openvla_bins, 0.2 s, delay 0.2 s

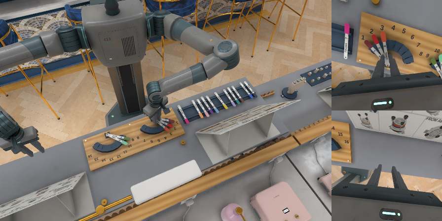R -589 188 1006, -1 54 84, -92 34 -22, 38. L -49 51 1187, -1 53 85, -67 62 -40, 17. Base. Camera 1067, 1 -53 -85

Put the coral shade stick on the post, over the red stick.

128 128 128 128 128 128 75 131 120 117 129 129 129 34 128 128 128
